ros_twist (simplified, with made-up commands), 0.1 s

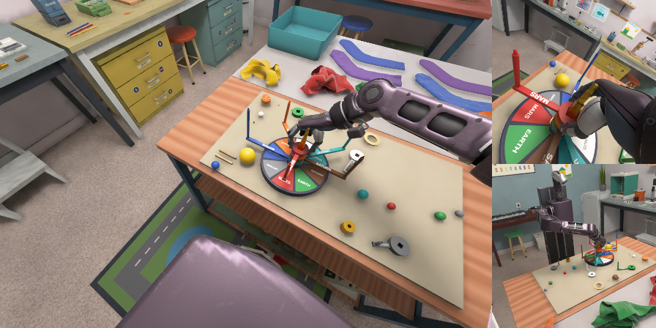R 448 105 104, -26 -1 -96, -6 100 0, 37, tips 12 13 104, 20 63 105, 5 63 105, -9 36 47, -19 35 42. Base. Camera 107 40 515, 43 32 -85, 59 -80 0

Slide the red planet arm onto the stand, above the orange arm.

twist: {linear: {x: 0.000, y: 0.000, z: 0.000}, angular: {x: 0.00, y: 0.00, z: 0.00}}
gripper: {position: 0.035}
thumb: {thumb_x: -0.001, thumb_y: -0.101, thumb_z: 0.020}
index: {index_x: 0.005, index_y: 0.060, index_z: 0.010}
middle: {middle_x: 0.000, middle_y: 0.056, middle_z: 0.011}
ring: {ring_x: 0.000, ring_y: 0.000, ring_z: 0.000}
little: {little_x: 0.000, little_y: 0.000, little_z: 0.000}
cmd_vel: {linear: {x: 0.000, y: 0.000}, angular: {z: 0.00}}
